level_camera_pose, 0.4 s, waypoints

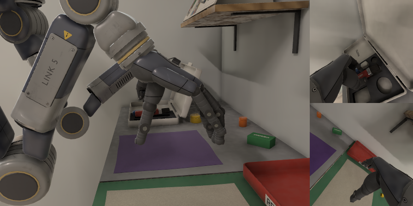R 29 141 387, 0 100 0, 100 0 6, 96, tips 15 -12 123, 21 106 124, 4 106 125, -13 107 122, -28 104 102. L -17 229 933, 5 100 0, 7 0 -100, 9, tips 15 -29 124, 15 -61 125, 7 -45 63, -10 -43 56, -22 -42 51. Base. Camera 274, -1 22 98, 100 5 0
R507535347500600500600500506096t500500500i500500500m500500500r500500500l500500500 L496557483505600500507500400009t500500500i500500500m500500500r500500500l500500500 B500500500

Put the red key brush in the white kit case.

L496559483504600500508500400000t501485496i502514495m500501501r500501500l501500500
